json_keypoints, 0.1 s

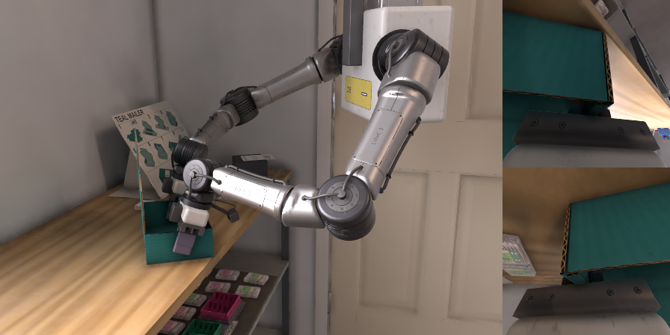R 594 3 33, 33 5 -94, -14 99 0, 9. L 566 226 35, 34 5 -94, -14 99 1, 9. Base. Camera 518 1241 483, -11 -96 -26, -99 12 -2
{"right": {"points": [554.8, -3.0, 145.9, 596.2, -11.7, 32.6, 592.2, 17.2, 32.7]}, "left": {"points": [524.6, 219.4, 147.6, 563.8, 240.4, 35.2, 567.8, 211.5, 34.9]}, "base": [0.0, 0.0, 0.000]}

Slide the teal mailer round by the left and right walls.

{"right": {"points": [553.4, -2.6, 144.4, 596.8, -18.1, 31.6, 591.3, 23.7, 31.6]}, "left": {"points": [523.4, 218.1, 144.7, 561.8, 245.1, 32.2, 567.3, 203.3, 32.0]}, "base": [-0.1, -0.1, 0.000]}
